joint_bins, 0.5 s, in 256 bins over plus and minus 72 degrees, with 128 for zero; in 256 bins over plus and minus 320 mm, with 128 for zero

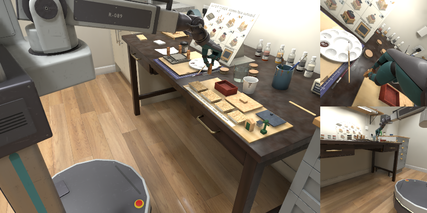R joints 13 77 68 -3 -40 4, 681 -133 842, 0 0 -100, 96 -27 0, 0, tips 15 39 122, 16 64 122, 7 33 75, -8 29 67, -17 31 60. Torso joints 667. Base. Camera -150 -777 1267, 53 65 -54, 77 -64 -2

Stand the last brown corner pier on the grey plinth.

102 130 125 105 122 166 2 128 128 128 128 129 128 128 128 127 128 128 127 128 128 127 128 128 128 128
